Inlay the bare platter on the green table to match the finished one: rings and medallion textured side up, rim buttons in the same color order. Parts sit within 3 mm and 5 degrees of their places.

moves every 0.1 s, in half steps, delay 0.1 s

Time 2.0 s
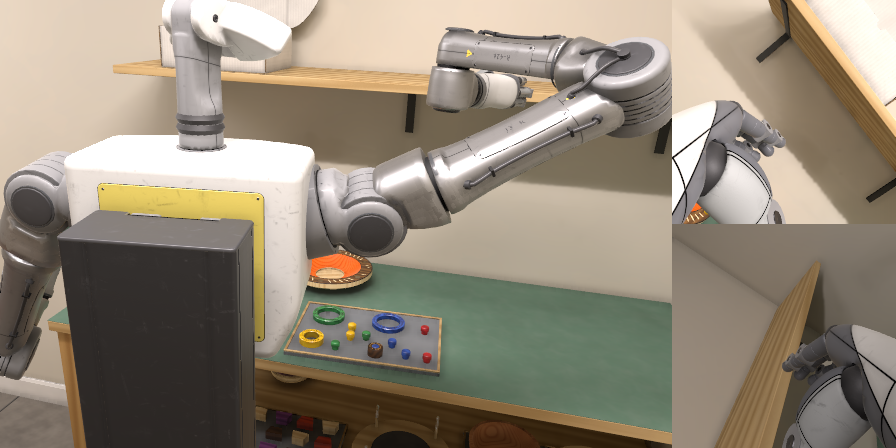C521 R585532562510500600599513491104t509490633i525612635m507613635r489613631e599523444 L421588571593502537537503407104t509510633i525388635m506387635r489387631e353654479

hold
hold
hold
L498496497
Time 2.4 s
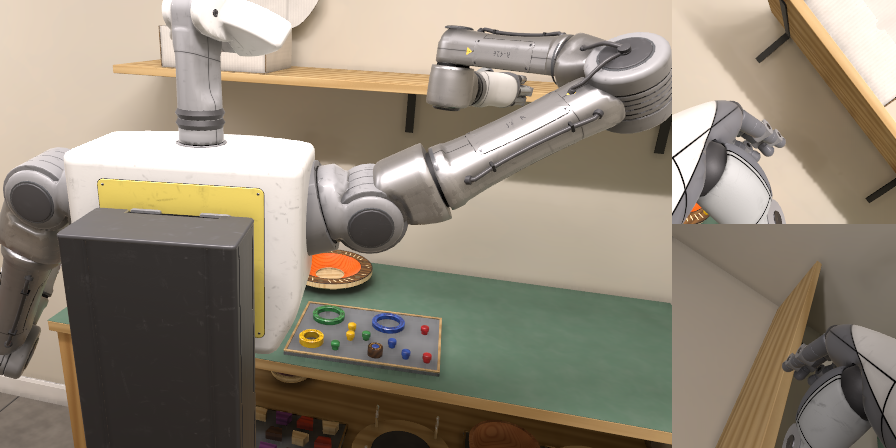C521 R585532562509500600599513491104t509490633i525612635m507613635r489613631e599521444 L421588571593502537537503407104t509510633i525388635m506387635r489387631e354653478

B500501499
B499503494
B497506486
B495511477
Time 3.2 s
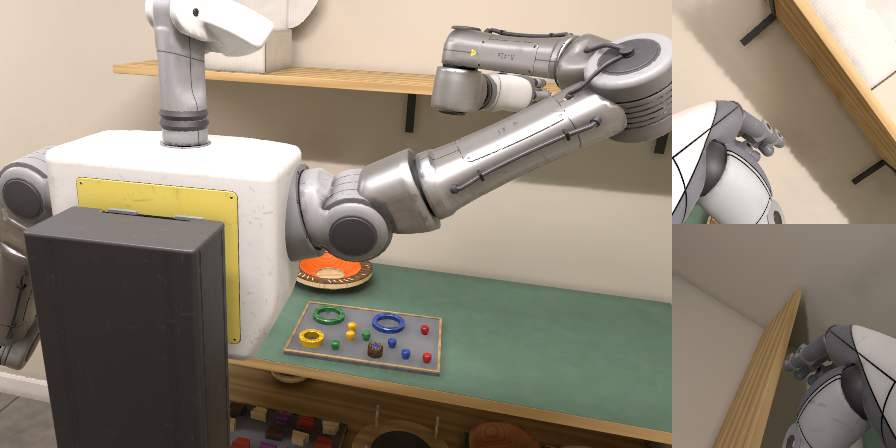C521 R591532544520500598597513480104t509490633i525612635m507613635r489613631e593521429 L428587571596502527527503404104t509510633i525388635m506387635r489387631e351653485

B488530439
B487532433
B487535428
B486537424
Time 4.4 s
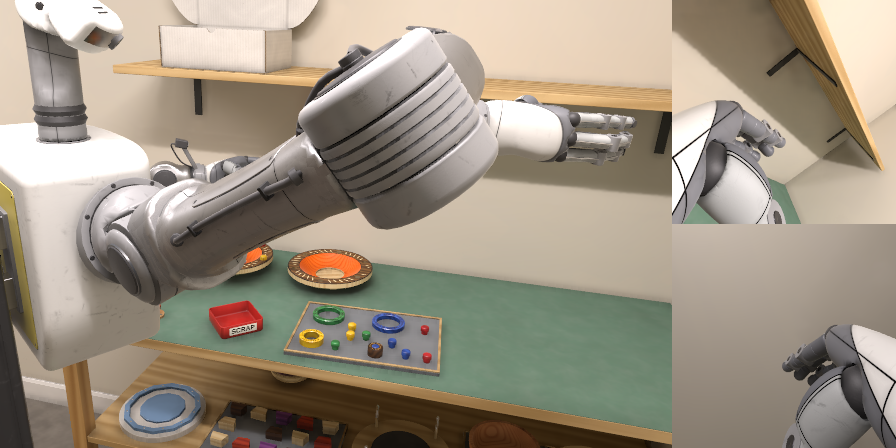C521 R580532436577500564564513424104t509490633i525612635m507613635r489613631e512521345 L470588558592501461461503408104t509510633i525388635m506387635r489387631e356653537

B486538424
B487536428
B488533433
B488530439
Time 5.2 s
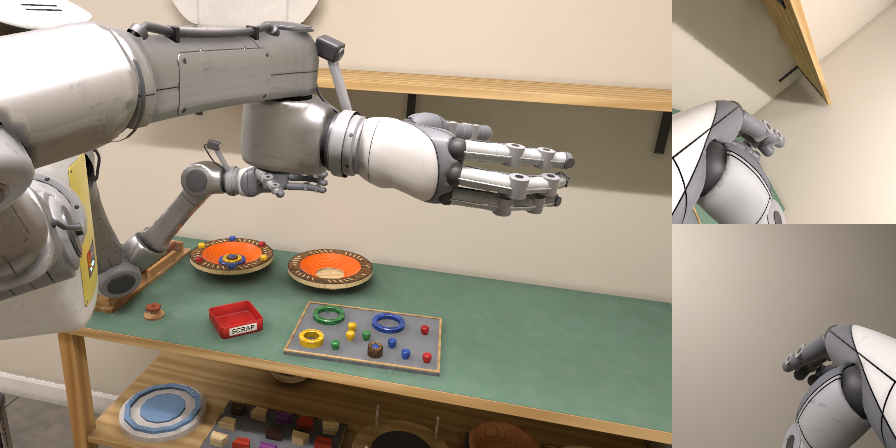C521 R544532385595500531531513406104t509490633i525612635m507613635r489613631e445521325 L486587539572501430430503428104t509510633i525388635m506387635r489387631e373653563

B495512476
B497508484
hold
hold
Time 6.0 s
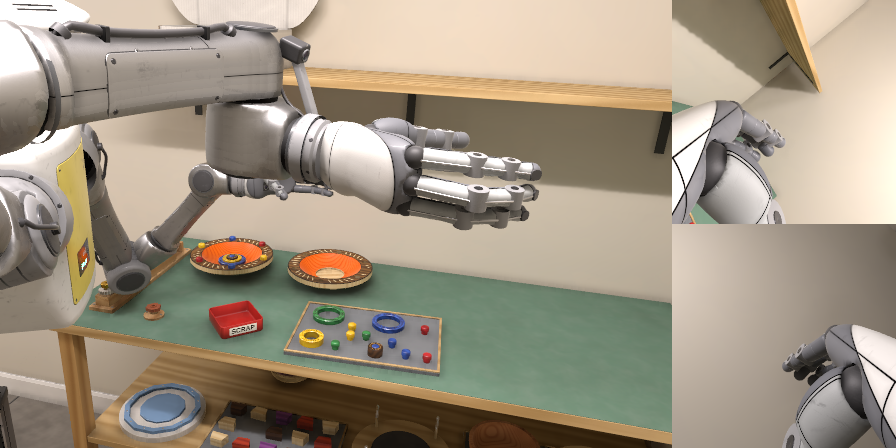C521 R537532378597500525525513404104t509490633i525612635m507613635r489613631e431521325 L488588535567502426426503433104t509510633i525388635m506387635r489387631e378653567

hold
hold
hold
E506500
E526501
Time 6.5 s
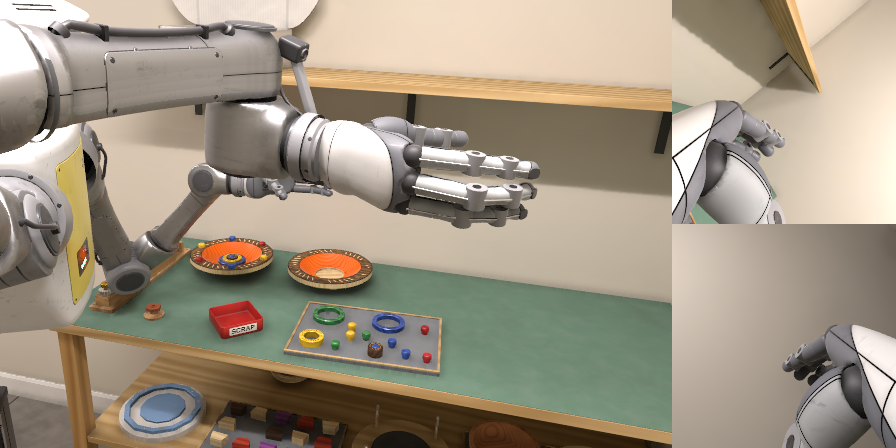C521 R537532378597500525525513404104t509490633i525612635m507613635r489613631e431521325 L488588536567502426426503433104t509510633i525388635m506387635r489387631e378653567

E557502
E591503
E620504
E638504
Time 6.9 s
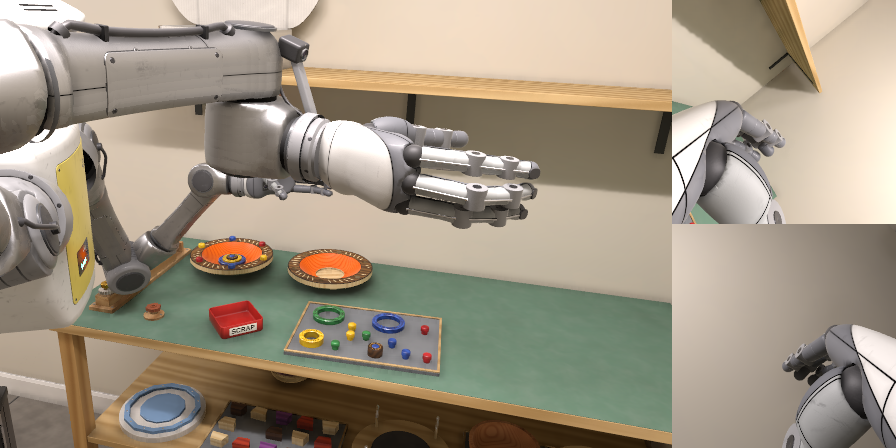C521 R537532378597500525525513404104t509490633i525612635m507613635r489613631e431521325 L488588536567502426426503433104t509510633i525388635m506387635r489387631e378653567

E642504
E632504
E609503
E575502
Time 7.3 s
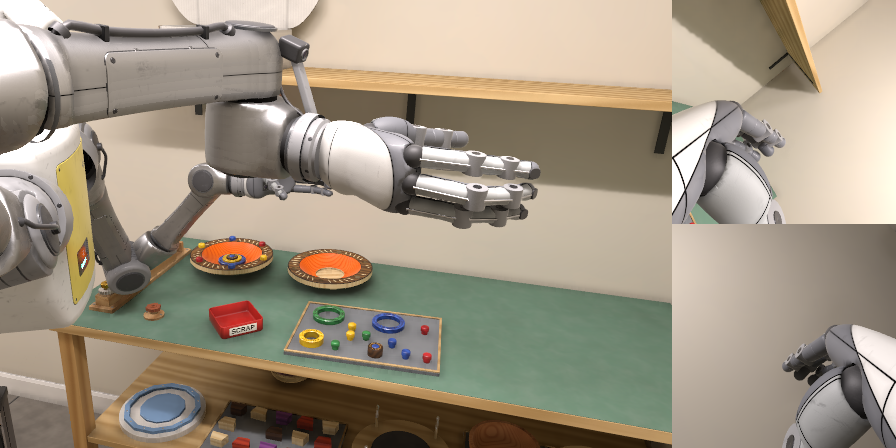C521 R537532378597500525525513404104t509490633i525612635m507613635r489613631e431521325 L488588536567502426426503433104t509510633i525388635m506387635r489387631e378653567

hold
hold
hold
hold
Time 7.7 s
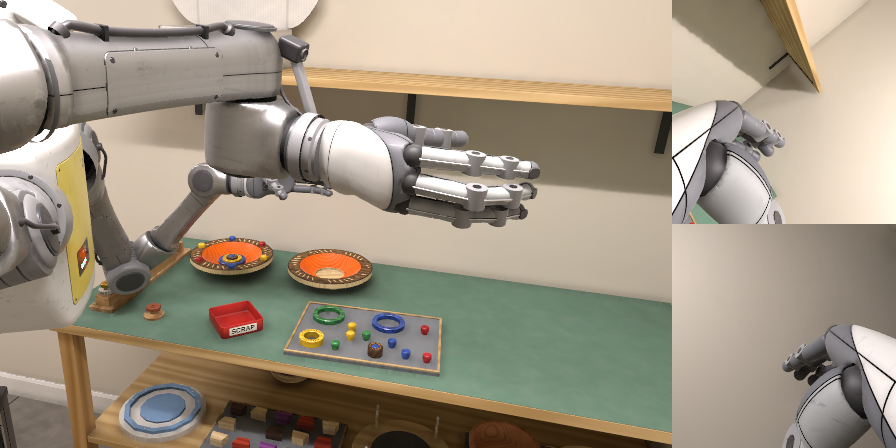C521 R537532378597500525525513404104t509490633i525612635m507613635r489613631e431521325 L488588536567502426426503433104t509510633i525388635m506387635r489387631e378653567

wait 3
Lm500501500
Li497500500m499516499r500509501
Li494500500m498543486r499540495
Li493500500m500557462r500566467
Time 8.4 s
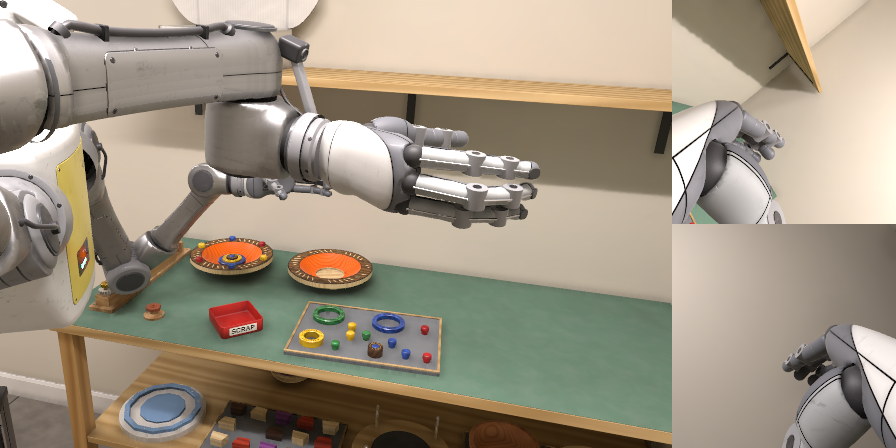C521 R537532378597500525525513404104t509490633i525612635m507613635r489613631e431521325 L488588536567502426426503433100t509510633i523387635m506399635r489394632e378653567

Li495500500m502544450r500554446
Lm502519463r502524453
Li499500500r501503474
Lm500501495
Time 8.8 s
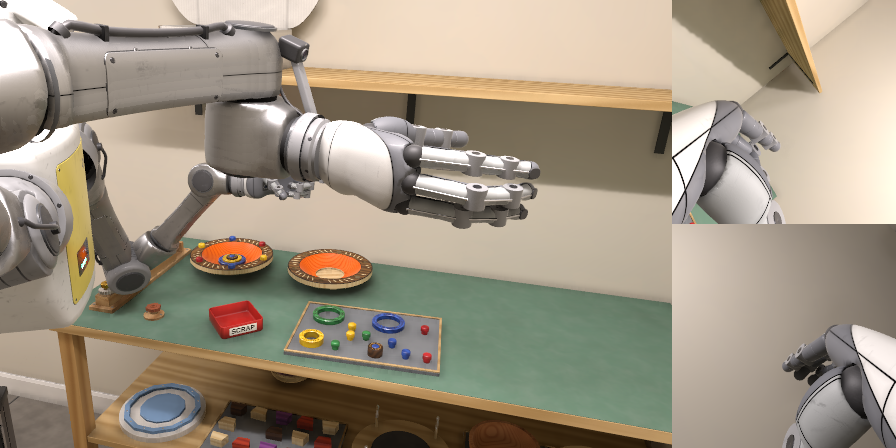C521 R537532378597500525525513404104t509490633i525612635m507613635r489613631e431521325 L488588536567502426426503433073t509510633i517388634m507453583r489457578e378653567

Lr500500496
Lm500500499
Lt501495501i500503501
Li500505501
Lt500498501i499502501
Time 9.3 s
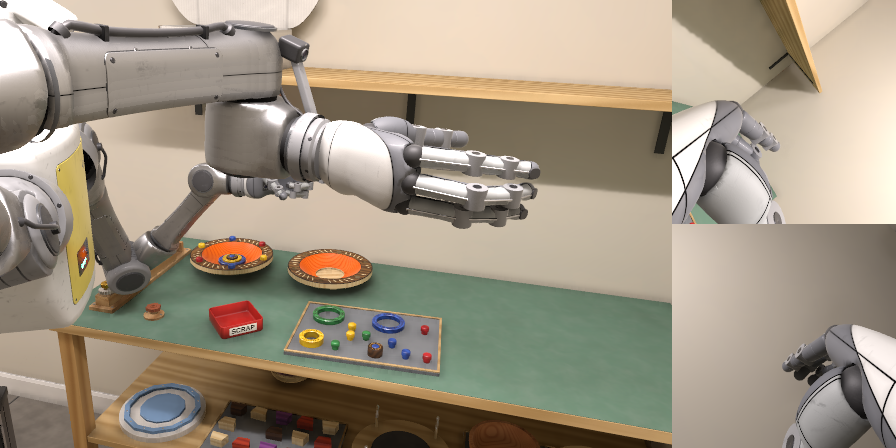C521 R537532378597500525525513404104t509490633i525612635m507613635r489613631e431521325 L488588536567502426426503433072t509509633i517389635m507453580r489457572e378653567

Lt500490501i500509502m500500499r500500498
Lt500499500i500501500m500500501r500500499
Lt499497501i500506501m500500499
Lt500505499i500496499m500500501r500500501
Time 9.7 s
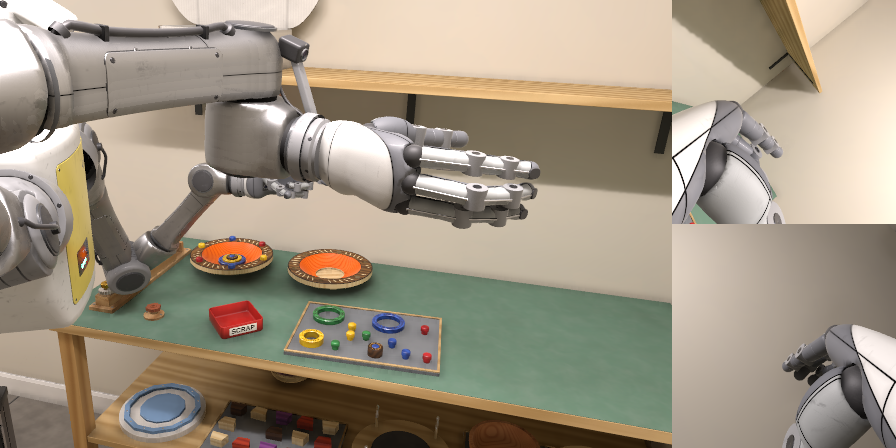C521 R537532378597500525525513404104t509490633i525612635m507613635r489613631e431521325 L488588536567502426426503433061t510502635i516396636m507453580r489457570e378653567

hold
hold
hold
hold
L494498500
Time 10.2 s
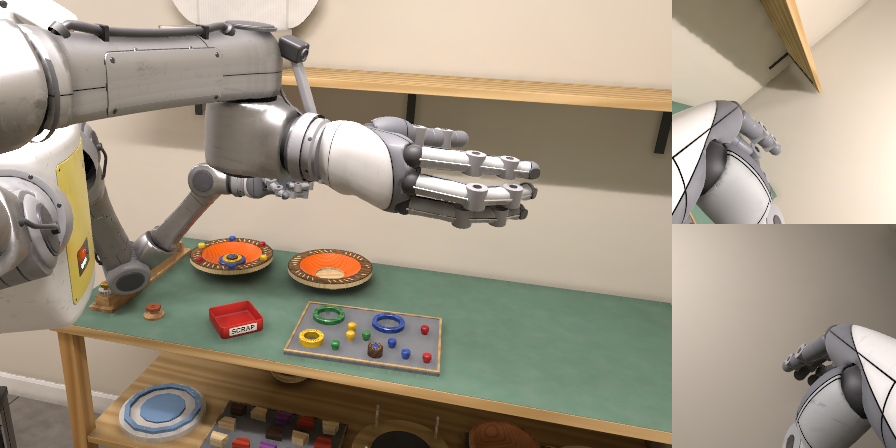C521 R537532378597500525525513404104t509490633i525612635m507613635r489613631e431521325 L488588536567502426426503433066t509505634i516393636m507453581r489457571e378653567

hold
L496498501
hold
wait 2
L496496499497502500500
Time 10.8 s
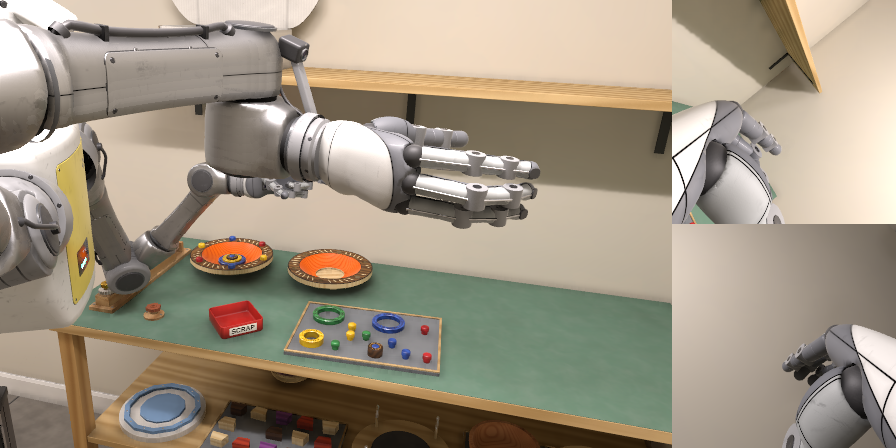C521 R537532378597500525525513404104t509490633i525612635m507613635r489613631e431521325 L488587536567502426426503433066t509505634i516393636m507453581r489457571e378652567

L496488493491506497500
L497480486483510495500e509498503
L497470477472516495500e513496507
L494460475463524495500e516494507
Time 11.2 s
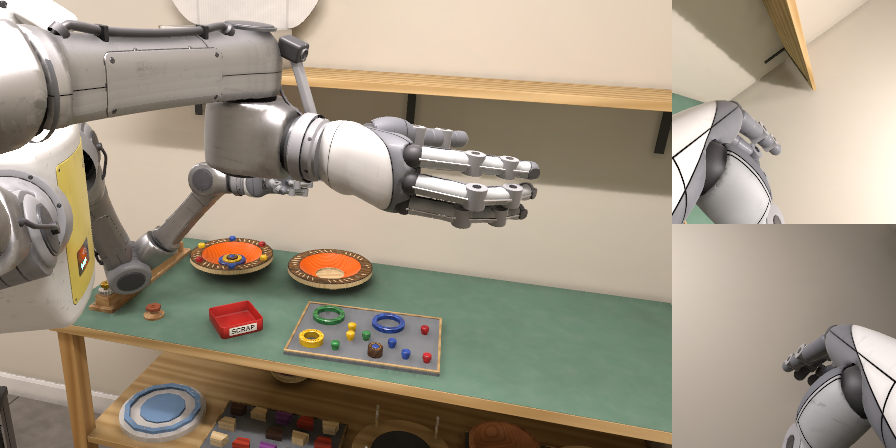C521 R537532378597500525525513404104t509490633i525612635m507613635r489613631e431521325 L488584533563494423422499437066t509505634i516393636m507453581r489457571e378652567

L493450476453528494500e520494505
L493440482442532494500e523494508
L494434492431536497500e526492508
L499430507422538500500e530490509
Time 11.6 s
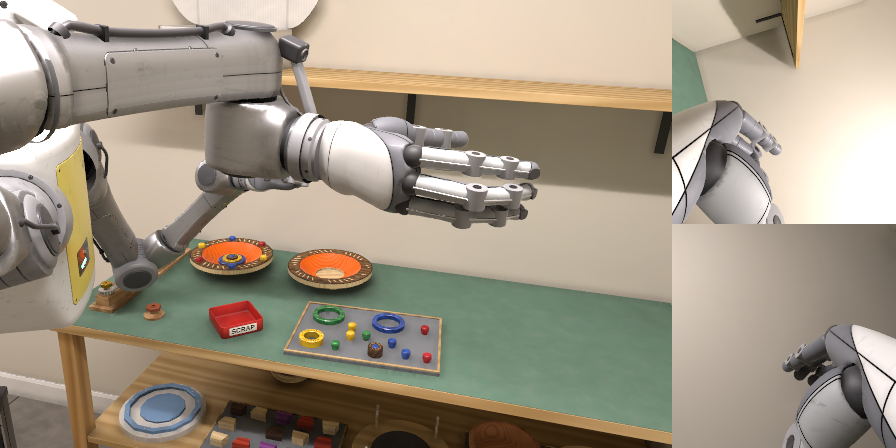C521 R537532378597500525525513404104t509490633i525612635m507613635r489613631e431521325 L486572528545462419411482459066t509505634i516393636m507453581r489457571e382651569

L509432525414540506500e531490508
L521438545405540509500e534490508
L538450564398540516500e535488506
L557468583393538524500e538488506
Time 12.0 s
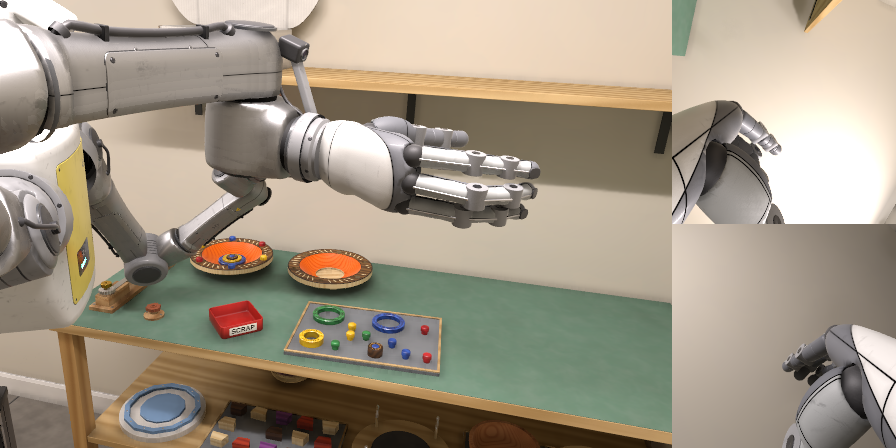C521 R537532378597500525525513404104t509490633i525612635m507613635r489613631e431521325 L489557536528419448407464504066t509505634i516393636m507453581r489457571e389649571

L578494595389536532500e540486505
L598526600386532537500e538486506
L613560599386528543500
L625594590388524550500e537480514
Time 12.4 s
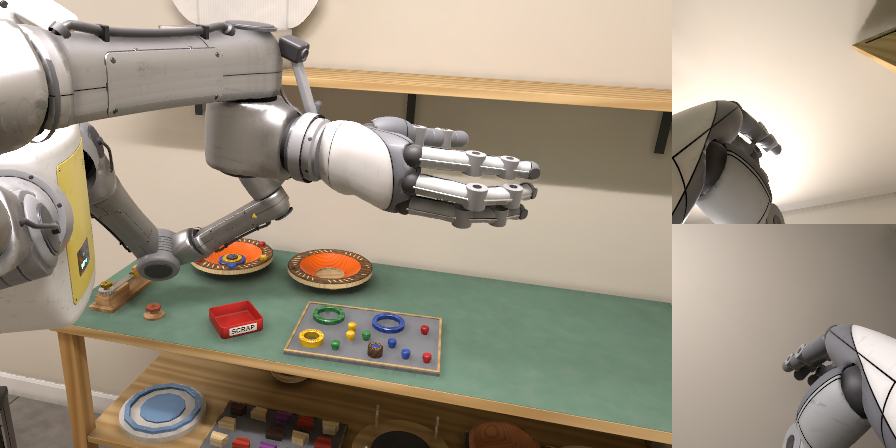C521 R537532378597500525525513404104t509490633i525612635m507613635r489613631e431521325 L508557558544411510423469556066t509505634i516393636m507453581r489457571e397646573

L626626577391520556500e536476518
L618656562396514564500e534472519
L601674545405506567500
L582686527412502568500
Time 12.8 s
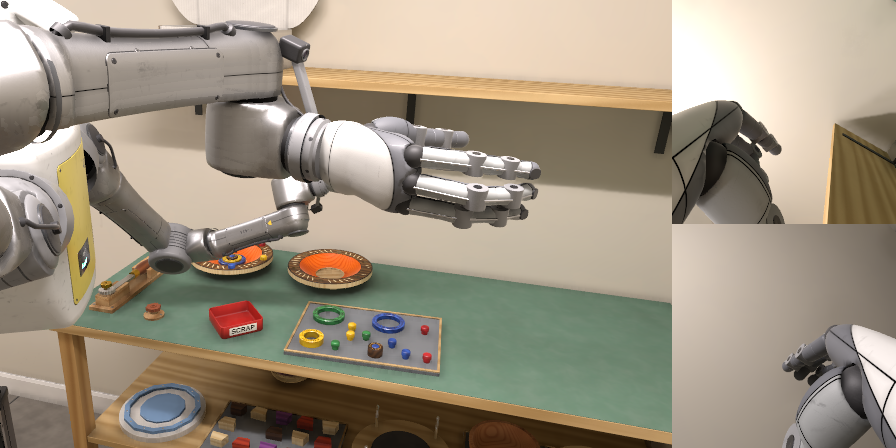C521 R537532378597500525525513404104t509490633i525612635m507613635r489613631e431521325 L535587575575462554440496580066t509505634i516393636m507453581r489457571e404642574

L561686515419498569500
L537680502426494568500e531468519
L513670496433492566500e529474514
L496654487443490562500e526474514
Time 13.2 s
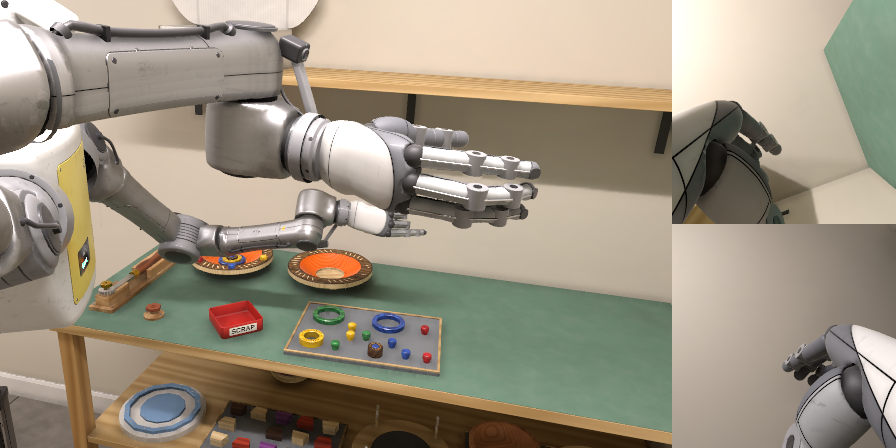C521 R537532378597500525525513404104t509490633i525612635m507613635r489613631e431521325 L547629578575532558436511576066t509505634i516393636m507453581r489457571e410637577

L484632485451490556500e524474515
L477610483460490550500e523476511
L473588485467490543500e520480508
L473566488475492534500e516482507
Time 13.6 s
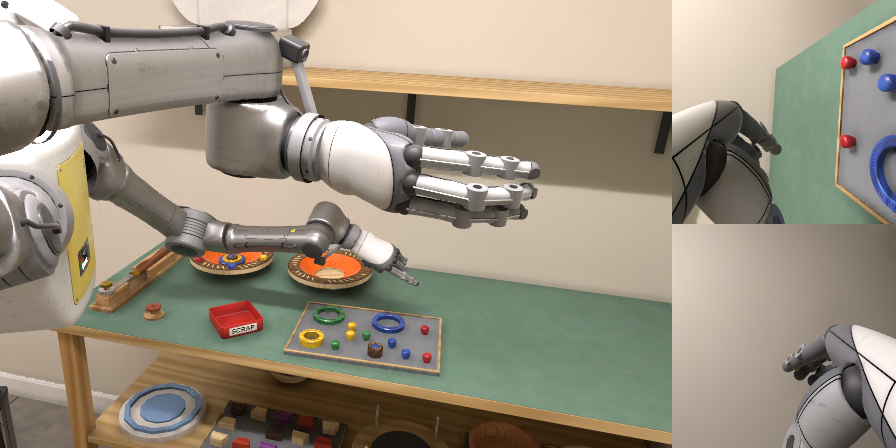C521 R537532378597500525525513404104t509490633i525612635m507613635r489613631e431521325 L543658574550573545427509567066t509505634i516393636m507453581r489457571e414633579

L479546490482494524500e514488505
L484526493488496516500
L490512496
L496502499497500503500
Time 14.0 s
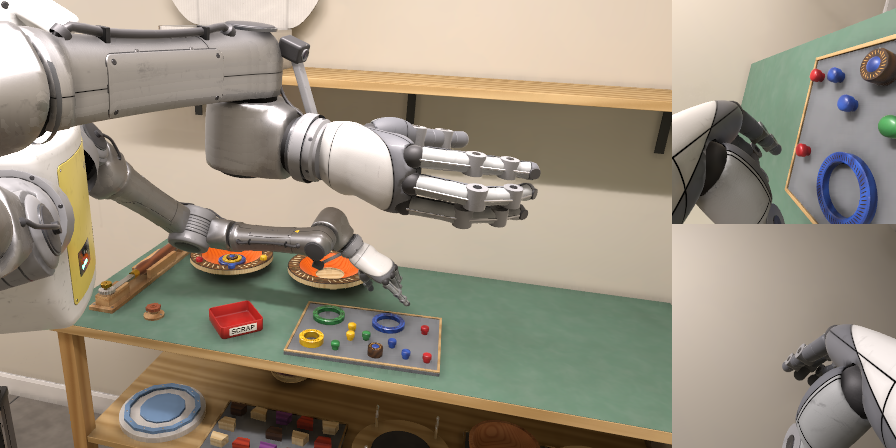C521 R537532378597500525525513404104t509490633i525612635m507613635r489613631e431521325 L539667572536585538423505563066t509505634i516393636m507453581r489457571e416631581

hold
hold
hold
L506512497
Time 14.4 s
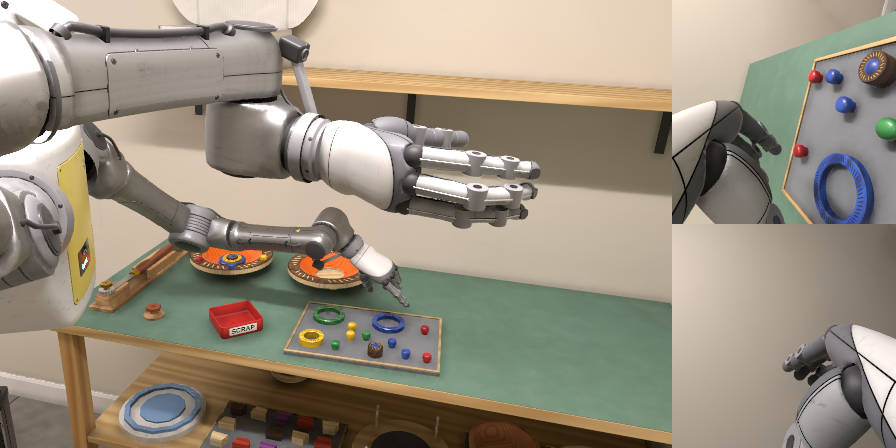C521 R537532378597500525525513404104t509490633i525612635m507613635r489613631e431521325 L539668572535586537423504563066t509505634i516393636m507453581r489457571e416631581

L511526494
L508542494500502500500
L501552499
L497552500
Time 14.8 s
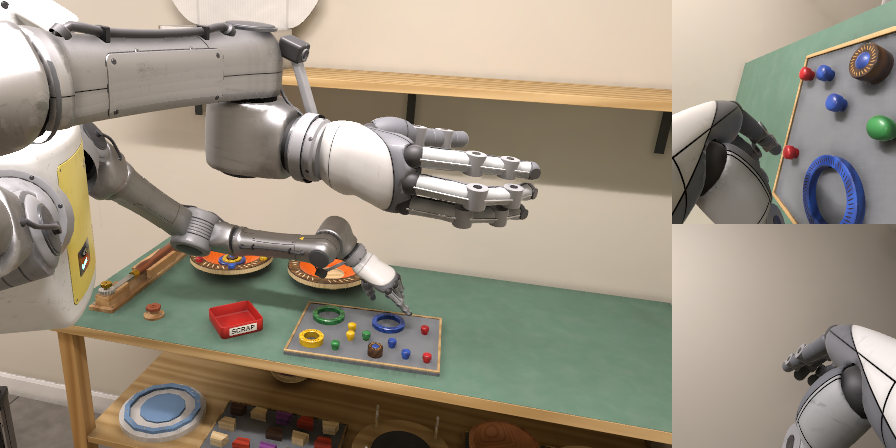C521 R537532378597500525525513404104t509490633i525612635m507613635r489613631e431521325 L540675571535586537423504564066t509505634i516393636m507453581r489457571e418632578

L497544500
L496534501
L497524500
L497512500
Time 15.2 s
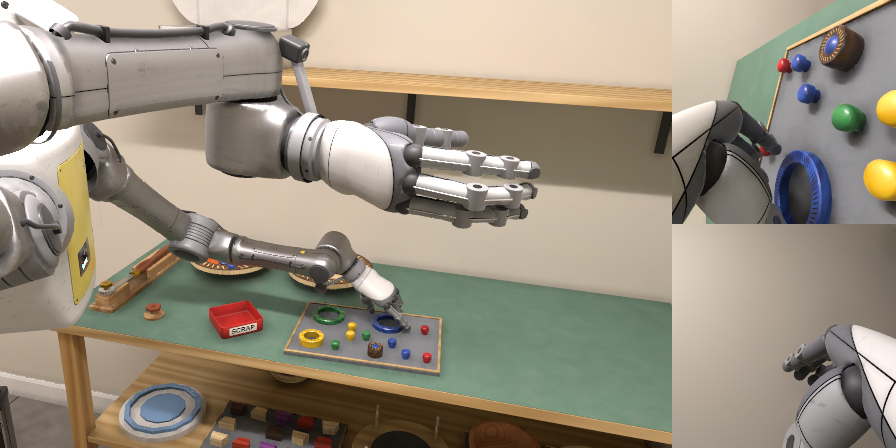C521 R537532378597500525525513404104t509490633i525612635m507613635r489613631e431521325 L540684571535586537423504564066t509505634i516393636m507453581r489457571e418635575

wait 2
Lt500499500i500502500
Lt501495500i500505500
hold
Lt501496500i500504500
Lt501496500i500504500
Lt501495500i500504500
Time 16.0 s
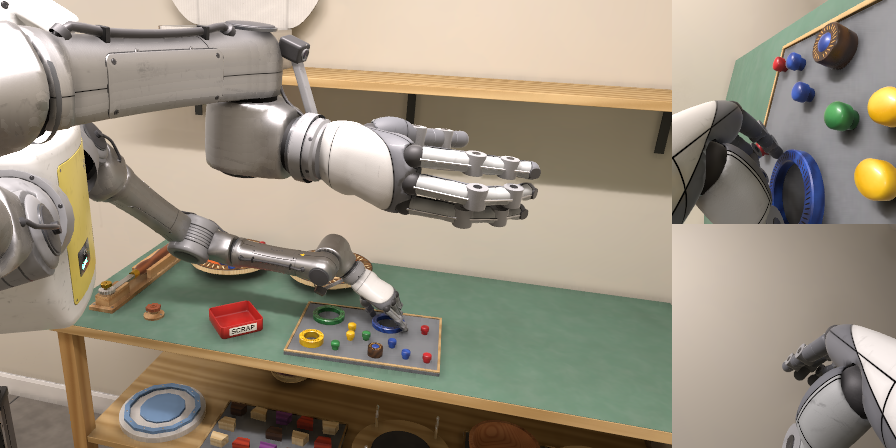C521 R537532378597500525525513404104t509490633i525612635m507613635r489613631e431521325 L540685571536586537423504564058t510500634i516399636m507453581r489457571e417635575

Li500504500
Lt500498500i500502500m500500499
Lt500493501i500507501m500500497r500500498
Lt500488501i500511501m500500496r500500497
Lt500488501i500512501r500500497
Lt500488500m500500497r500500497
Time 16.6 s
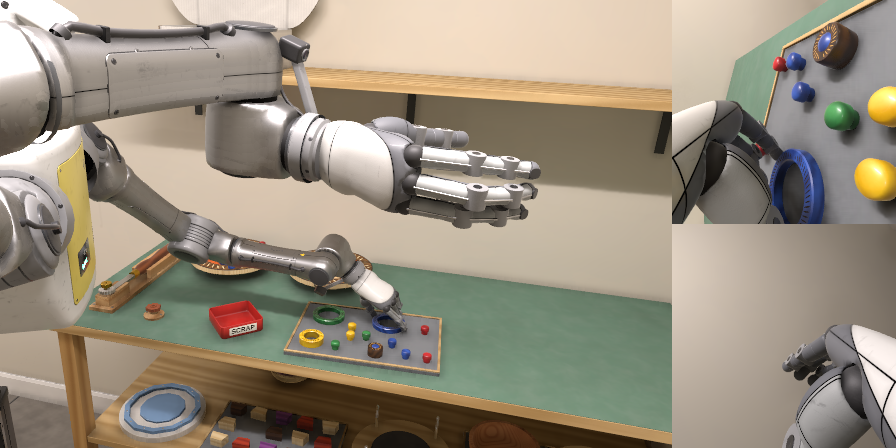C521 R537532378597500525525513404104t509490633i525612635m507613635r489613631e431521325 L540685571536586537423504564053t511497634i516401636m507453578r489457569e418635575

Lt500489500m500500497r500500497
Lt500489500m500500497r500500497
Lt500489500m500500497r500499497
L499496501t500489500m500500497r500499497
L499480501t500489500m500500497r500499497
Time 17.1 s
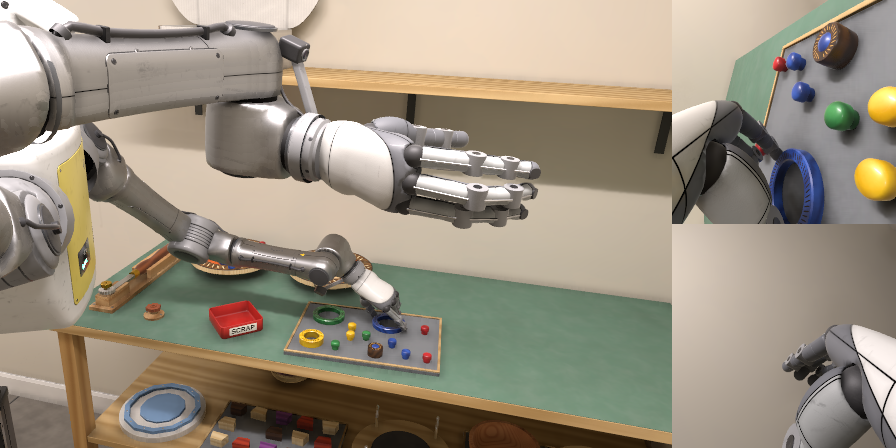C521 R537532378597500525525513404104t509490633i525612635m507613635r489613631e431521325 L540685571536586537423504564053t511496634i516401636m507453573r489456565e418635575

L497460503t500489500m500500497r500499497
L492442511500498500500t500489500m500499497
L483436526500494500500t500489500r500499499
L470442551500488500500t500489500r500498499
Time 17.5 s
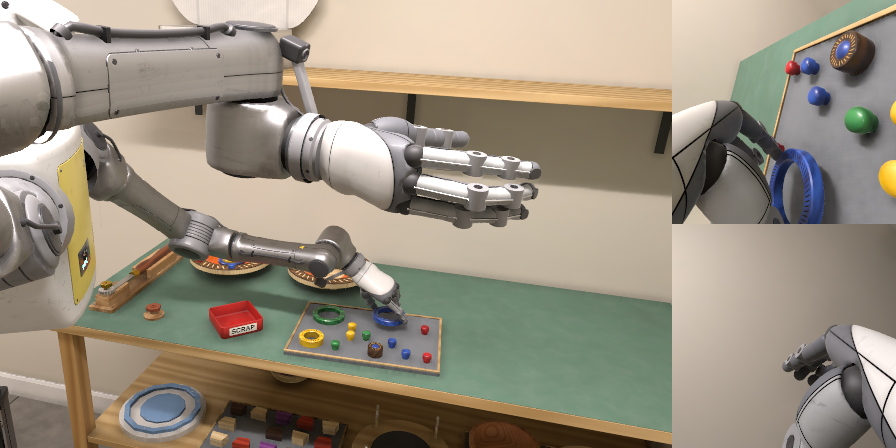C521 R537532378597500525525513404104t509490633i525612635m507613635r489613631e431521325 L540678571535586537423504564053t511496634i516401636m507452569r489455561e417633577

L457456576500484500500t500489500
L451472589500482500500t499489500
L448484591500482500500t499489500
L449492593500480500500t499489501
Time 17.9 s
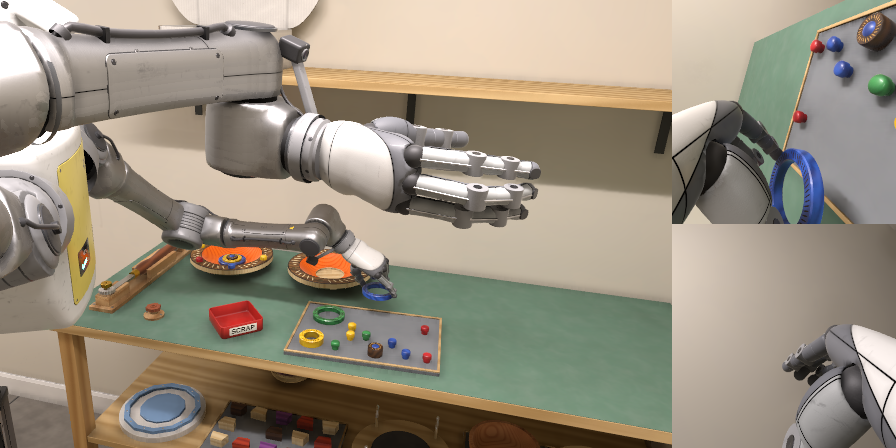C521 R537532378597500525525513404104t509490633i525612635m507613635r489613631e431521325 L532668585531586541417504555054t511496634i516401636m507452568r489453560e410630585

L448496594500478500500t499489501
L448498594500478500500t499489500
L449498593500478500500t499488500
L449500593501478501500t499488500
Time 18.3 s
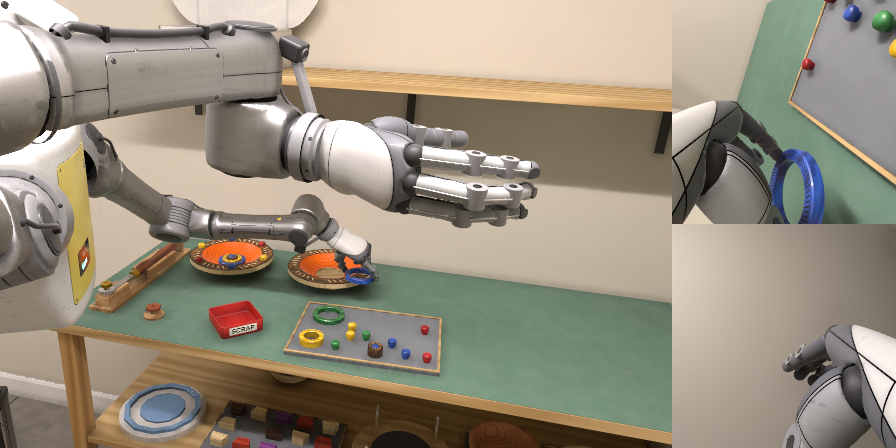C521 R537532378597500525525513404104t509490633i525612635m507613635r489613631e431521325 L521667605525586545409505542054t511497634i516402636m507452568r489453560e400629591

L448502591501480501500t499489500i501512500
L449504587500484500500t499489500
L453508583501486499500t499488500
L459512571503490500500t499488501i500511501
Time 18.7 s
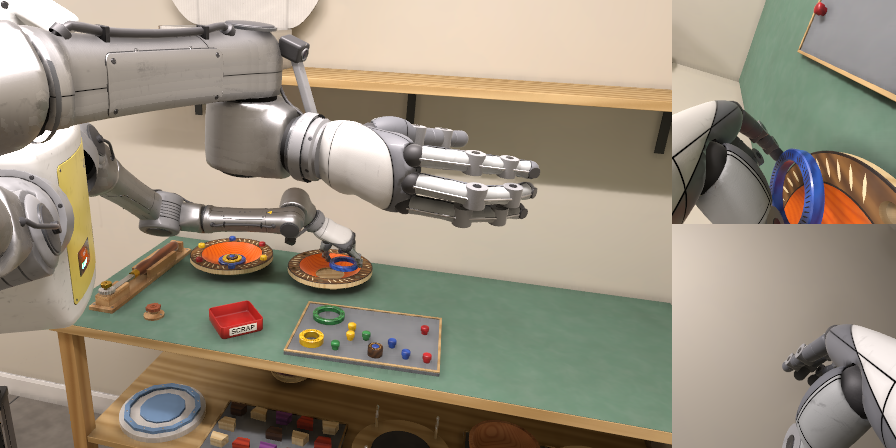C521 R537532379597500525525513404104t509490633i525612635m507613635r489613631e431521325 L511668625518586548404504529054t511497634i517402636m507452568r489453560e392626595

L464518563501494501500t499488501
L472526546t499488500
L481532531t499488500
L489530514t499488500
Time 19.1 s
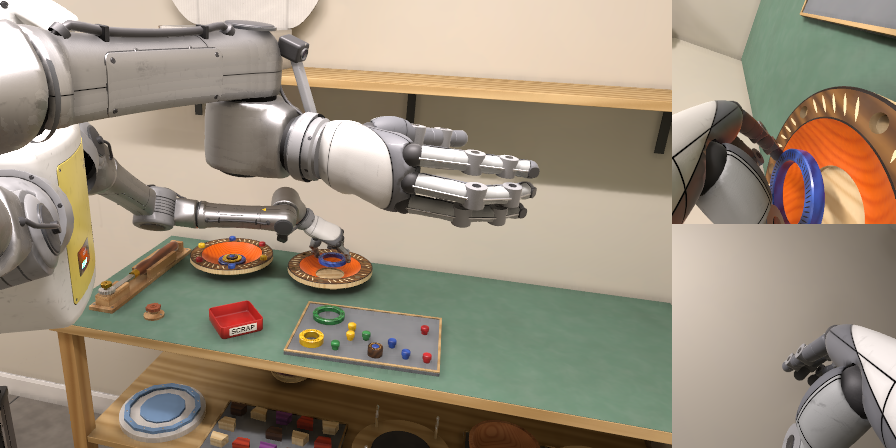C521 R537532379597500525525513404104t509490633i525612635m507613635r489613631e431521325 L503672638516586549403504524054t511497634i517402636m507452568r489453560e388625597

L494526503t499489500
L499514499t499489500
L499504499t499489500
Lt499488500
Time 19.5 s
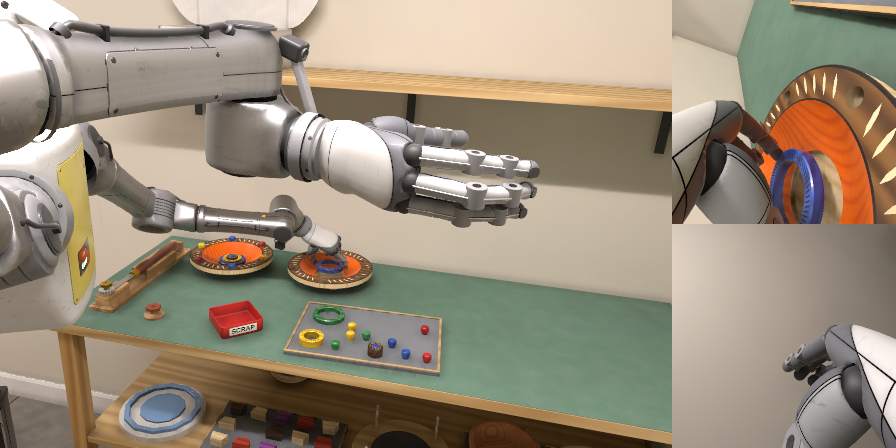C521 R537532379597500525525513404104t509490633i525612635m507613635r489613631e431521325 L502678641516586549403504524054t511497634i517402636m507452568r489453560e388626596

Lt499488500
Lt499489500
Lt499489500
L500496497t499489500
Lt499488500
Lt499488500
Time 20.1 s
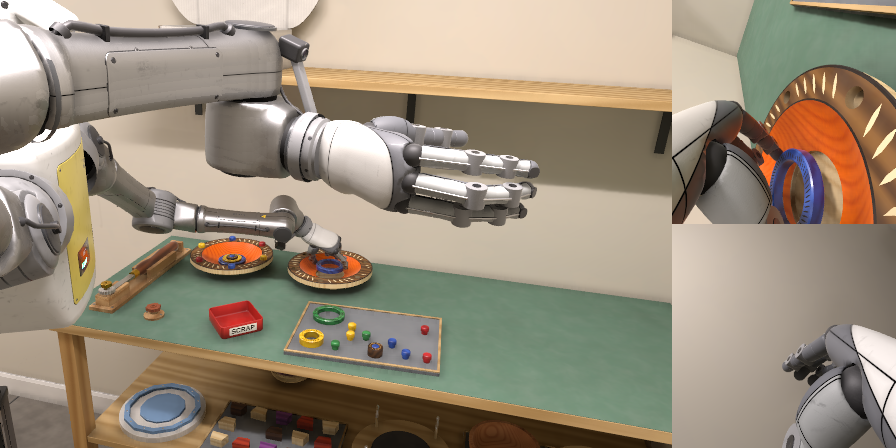C521 R537532379597500525525513404104t509490633i525612635m507613635r489613631e431521325 L502678640516586549403504524054t511497634i517402636m507452568r489453560e388626596

Lt499489500
Lt499489500
Lt499489500
L499504499t499488500
L499516499t499488500
L497522500t499489500
L497516500t499489500
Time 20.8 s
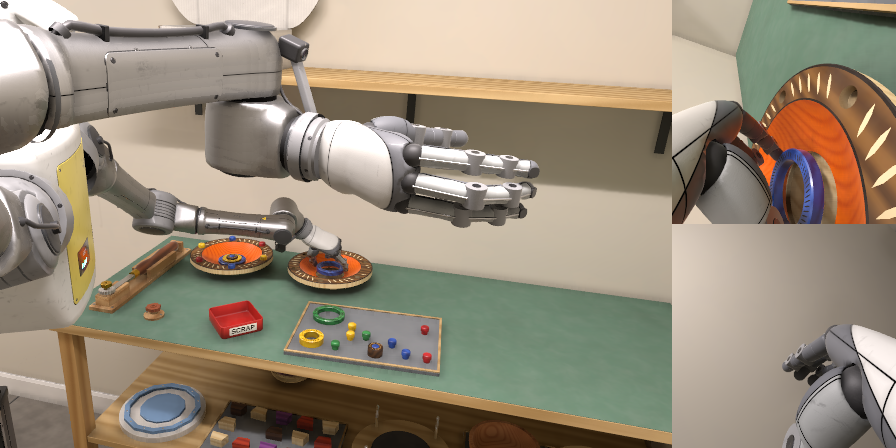C521 R537532379597500525525513404104t509490633i525612635m507613635r489613631e431521325 L502680640515586549403504524053t511497634i517402636m507452568r489453560e389627595

L499506499t499489500
L499502499t499488500
Lt499488500
Lt499488500
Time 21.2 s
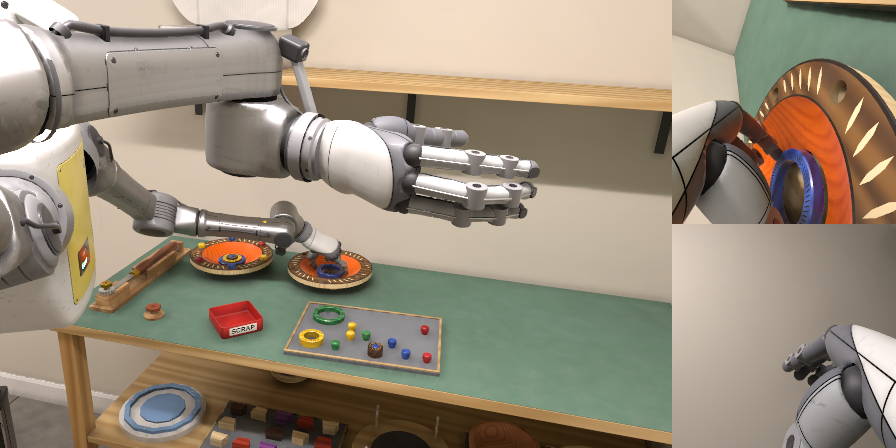C521 R537532379597500525525513404104t509490633i525612635m507613635r489613631e431521325 L502682640516586549403504524054t511497634i517402636m507452568r489453560e389627594

Lt498489500
Lt498489500
Lt498489500
Lt499494500i500506500
Lt500499500i500499500
Lt500501500
hold
Lt500501500i500500501
Lt500501500i500499500
Lt499503500i500497500
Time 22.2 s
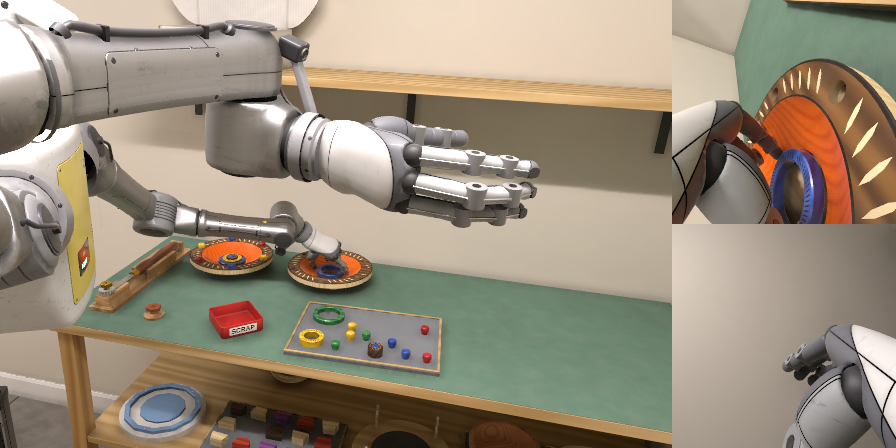C521 R537532379597500525525513404104t509490633i525612635m507613635r489613631e431521325 L502682640516586549403504524057t511498633i517399636m507452568r489453560e389628594

Lt499504500m500500502r500501502
Lm500501506r500503506
Lr500502505
Lt500501500m500501504r500501504
L497498500t500501500r500500501
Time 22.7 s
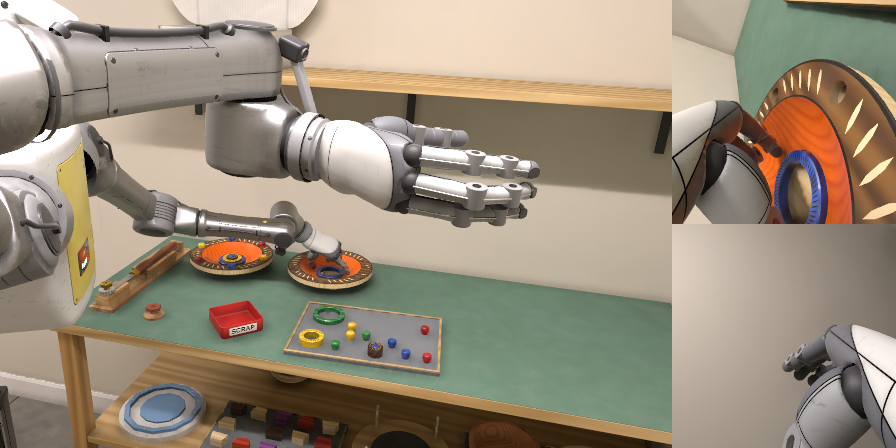C521 R537532379597500525525513404104t509490633i525612635m507613635r489613631e431521325 L503682640516586549403504524061t510502634i516396636m507453573r489455565e389627594

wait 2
Lt500501500
L499488499t500503500i500498500m500500503r500501502
L499468499m500500504r500501504
L497450489500502500500t501495500i500502499m500500505r500501505
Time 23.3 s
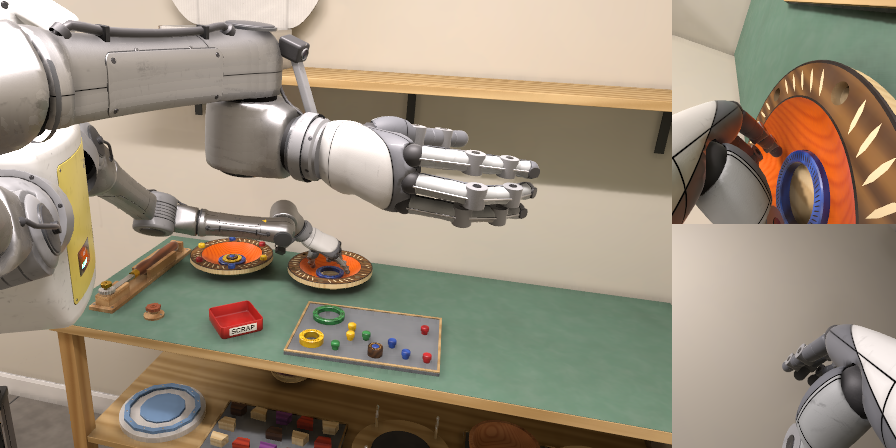C521 R537532379597500525525513404104t509490633i525612635m507613635r489613631e431521325 L502681640515586549403504524064t510505634i516395636m507453577r489456567e389627595

L492438468499506499500t502490500i500507499e480488512
L490442438499512499500t502489500i500509499
L487456413499520501500t500496500i500503500
L486474394497524503500t500491501i500509501m500500497r500499498
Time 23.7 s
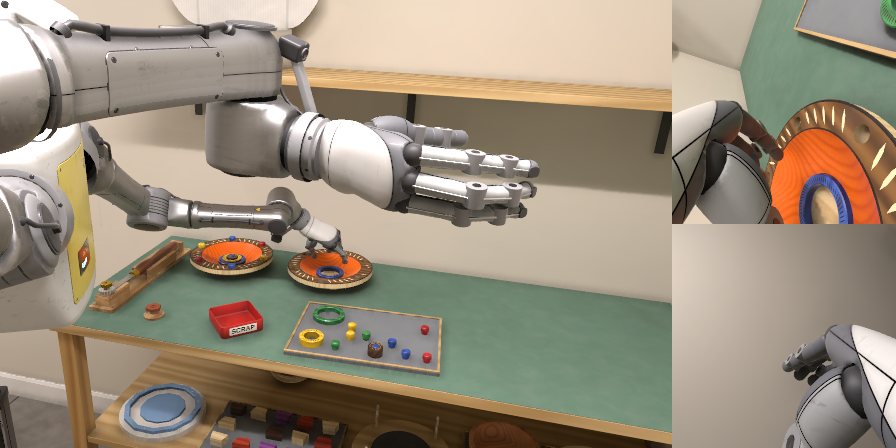C521 R537532379597500525525513404104t509490633i525612635m507613635r489613631e431521325 L501669631519586548405504530050t511494634i516403635m507453580r489457571e384625597

L484488387497528503500t500498500i500503500m500499500r500499500
L485494386497532503500t500495500i500506500m500500499r500500499
L485498386496534501500t500503500i500497500m500500501r500501501
L484500387494532503500m500500501
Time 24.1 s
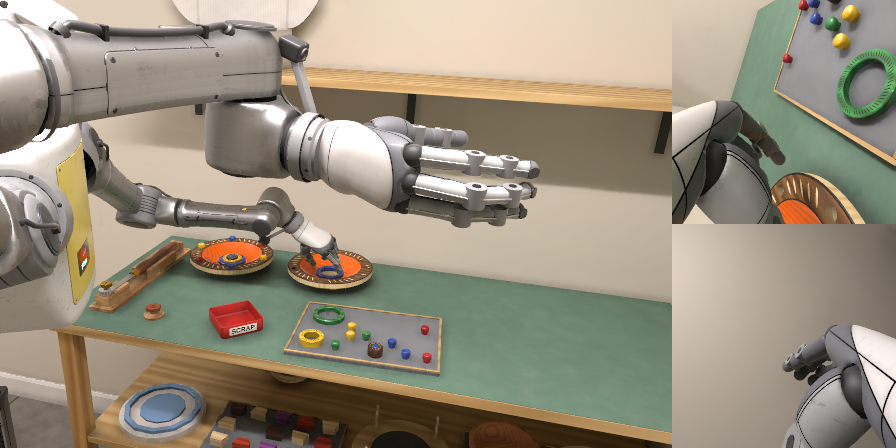C521 R537532378597500525525513404104t509490633i525612635m507613635r489613631e431521325 L499667608527587542413503549043t512490634i517409636m507453579r489456570e378624598

L483500386494532503500r500500501
L485498386496532501500
L485500386496532501500
L485500386496530501500e513510493
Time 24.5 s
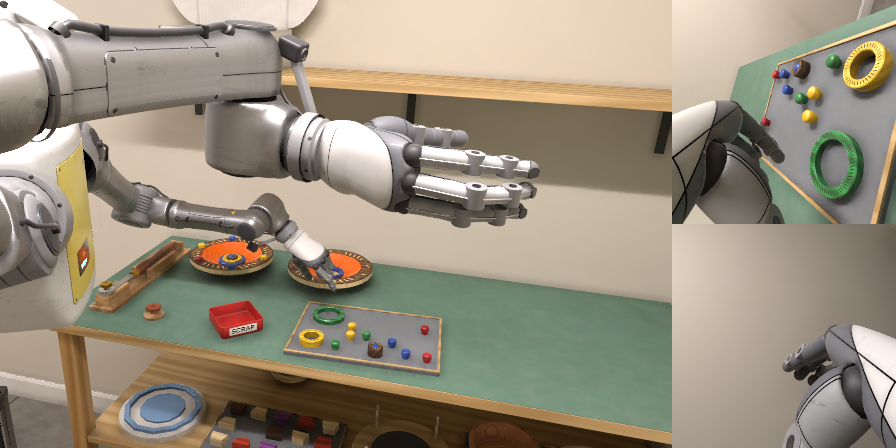C521 R537532378597500525525513404104t509490633i525612635m507613635r489613631e431521325 L496667584534588533426503567048t511493634i516405636m507453580r489457571e375623599

L485502389496526501500e515518487
L487506396497520503500e518524481
L489508405497516503500e518528476
L490514421e514534471
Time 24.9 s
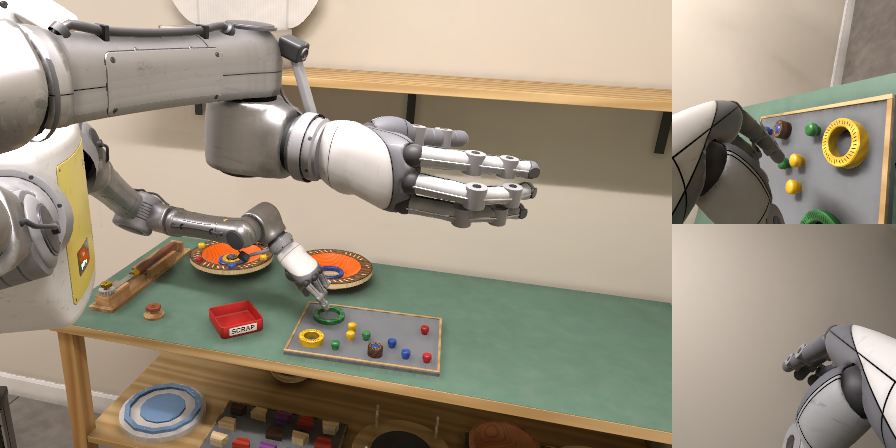C521 R537532378597500525525513404104t509490633i525612635m507613635r489613631e431521325 L494668561538589526438503579048t511493634i516405636m507453580r489457571e378627596

L490520435497504500500
L492528453
L495530476
L497526492
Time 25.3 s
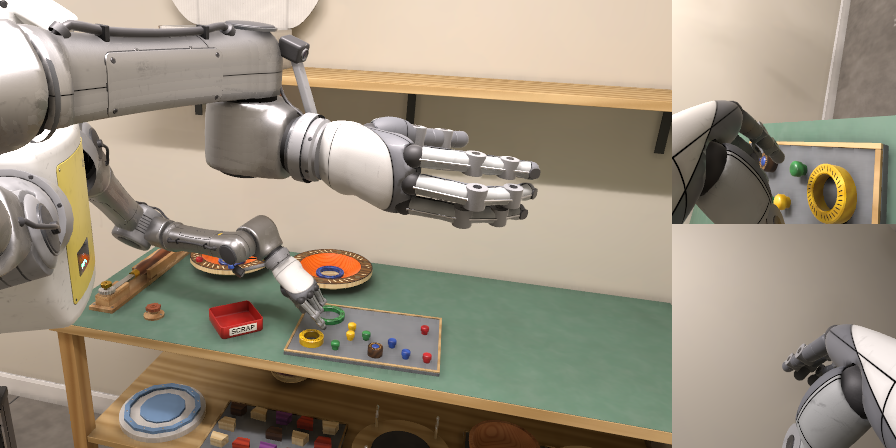C521 R537532378597500525525513404104t509490633i525612635m507613635r489613631e431521325 L492673549538589524441504580048t511493634i516405636m507453580r489457571e379634590

hold
L497502500
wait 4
L497500503
hold
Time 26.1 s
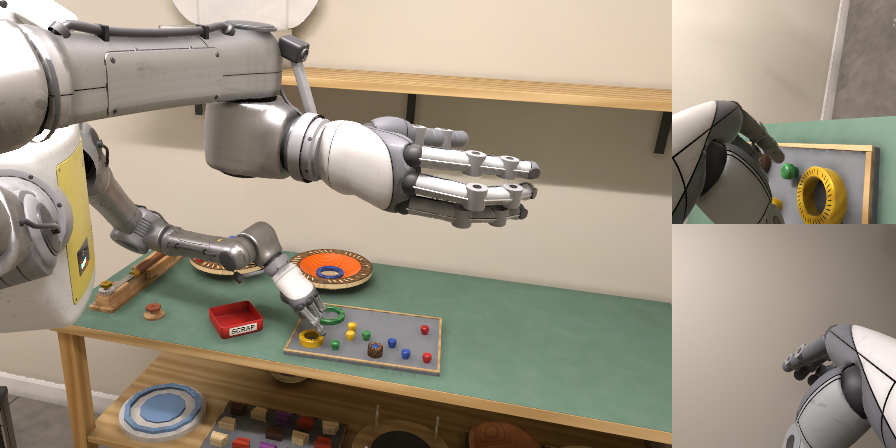C521 R537532378597500525525513404104t509490633i525612635m507613635r489613631e431521325 L492675548538589524441504580048t511493634i516405636m507453580r489457571e379636588

hold
L497498500
hold
L497500500
L497510500
L499522499
